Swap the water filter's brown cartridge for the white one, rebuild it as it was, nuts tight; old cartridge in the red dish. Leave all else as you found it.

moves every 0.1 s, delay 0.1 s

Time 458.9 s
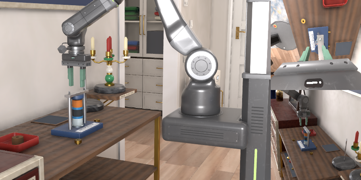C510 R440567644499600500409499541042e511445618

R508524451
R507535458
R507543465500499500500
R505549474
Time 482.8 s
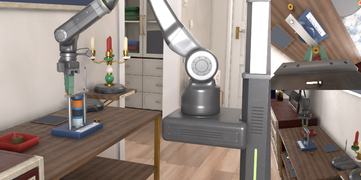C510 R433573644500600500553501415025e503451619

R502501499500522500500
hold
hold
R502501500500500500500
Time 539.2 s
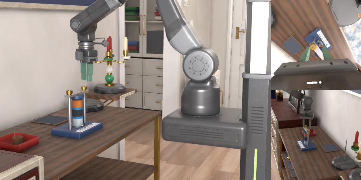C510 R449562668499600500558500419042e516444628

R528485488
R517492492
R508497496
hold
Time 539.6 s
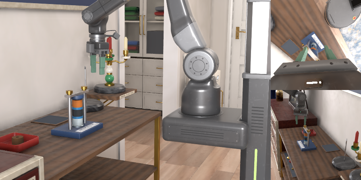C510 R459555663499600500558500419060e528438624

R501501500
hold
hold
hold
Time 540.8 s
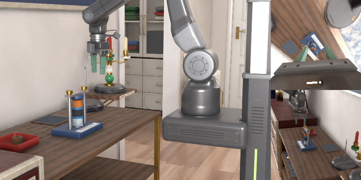C510 R460555663500600500558500419060e528438624

done
